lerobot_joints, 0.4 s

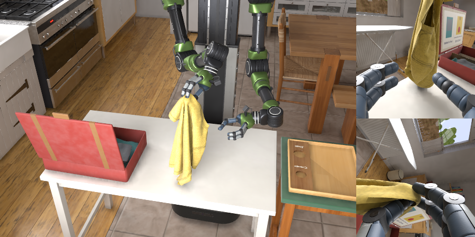R joints -37 25 101 -33 -101 57, 657 -13 459, 85 -48 -21, 12 -22 97, 0, tips 0 -5 146, 12 4 147, -12 4 147. L joints 19 3 79 81 -103 -3, 559 143 234, 70 -70 -17, -70 -71 0, 49, tips 0 34 145, 12 -33 147, -12 -33 146. Torso joints 767. Base. Camera 1936 265 1232, -80 -20 -56, -23 97 -1
{"right_j1.pos": -37.2, "right_j2.pos": 25.0, "right_j3.pos": 101.1, "right_j4.pos": -32.6, "right_j5.pos": -101.3, "right_j6.pos": 57.1, "right_grip.pos": 0, "right_thumb_x.pos": 0.0, "right_thumb_y.pos": -4.9, "right_thumb_z.pos": 145.5, "right_index_x.pos": 11.5, "right_index_y.pos": 3.7, "right_index_z.pos": 146.7, "right_middle_x.pos": -11.5, "right_middle_y.pos": 3.6, "right_middle_z.pos": 147.5, "left_j1.pos": 18.9, "left_j2.pos": 3.0, "left_j3.pos": 79.2, "left_j4.pos": 80.6, "left_j5.pos": -102.9, "left_j6.pos": -3.4, "left_grip.pos": 39, "left_thumb_x.pos": 0.0, "left_thumb_y.pos": 33.6, "left_thumb_z.pos": 145.1, "left_index_x.pos": 11.5, "left_index_y.pos": -33.1, "left_index_z.pos": 146.6, "left_middle_x.pos": -11.5, "left_middle_y.pos": -32.9, "left_middle_z.pos": 146.4, "t1.pos": 767.2, "forward.pos": 0.0, "left.pos": 0.0, "turn_left.pos": 0.0}

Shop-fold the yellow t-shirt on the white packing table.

{"right_j1.pos": -34.3, "right_j2.pos": 21.8, "right_j3.pos": 105.9, "right_j4.pos": -26.9, "right_j5.pos": -98.0, "right_j6.pos": 44.6, "right_grip.pos": 0, "right_thumb_x.pos": 0.0, "right_thumb_y.pos": 26.5, "right_thumb_z.pos": 124.5, "right_index_x.pos": 11.5, "right_index_y.pos": -20.4, "right_index_z.pos": 132.2, "right_middle_x.pos": -11.5, "right_middle_y.pos": -23.9, "right_middle_z.pos": 131.2, "left_j1.pos": 18.2, "left_j2.pos": 4.5, "left_j3.pos": 77.5, "left_j4.pos": 80.0, "left_j5.pos": -104.4, "left_j6.pos": -3.9, "left_grip.pos": 40, "left_thumb_x.pos": 0.0, "left_thumb_y.pos": 33.8, "left_thumb_z.pos": 145.1, "left_index_x.pos": 11.5, "left_index_y.pos": -33.4, "left_index_z.pos": 146.7, "left_middle_x.pos": -11.5, "left_middle_y.pos": -33.3, "left_middle_z.pos": 146.4, "t1.pos": 767.3, "forward.pos": -0.3, "left.pos": 0.0, "turn_left.pos": 0.0}
